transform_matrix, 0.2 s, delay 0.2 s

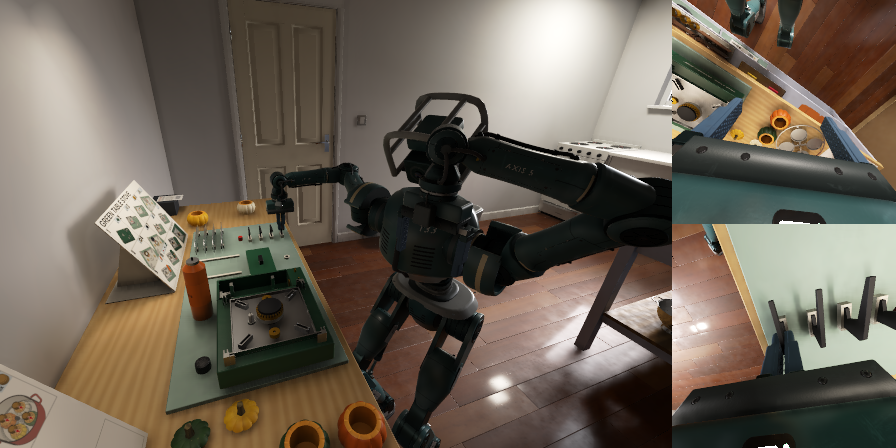R 151 -610 56, 0 0 -100, 92 -38 0, 4. L 309 171 327, 0 0 -100, 0 100 0, 110. Base. Camera 777 419 618, -62 -67 -42, -74 67 2
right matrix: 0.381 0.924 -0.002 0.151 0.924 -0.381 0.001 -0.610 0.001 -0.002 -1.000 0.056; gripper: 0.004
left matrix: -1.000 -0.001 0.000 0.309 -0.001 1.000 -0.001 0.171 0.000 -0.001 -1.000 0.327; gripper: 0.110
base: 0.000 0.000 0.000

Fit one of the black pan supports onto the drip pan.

right matrix: 0.396 0.918 0.000 0.157 0.918 -0.396 0.001 -0.599 0.000 -0.001 -1.000 0.086; gripper: 0.000
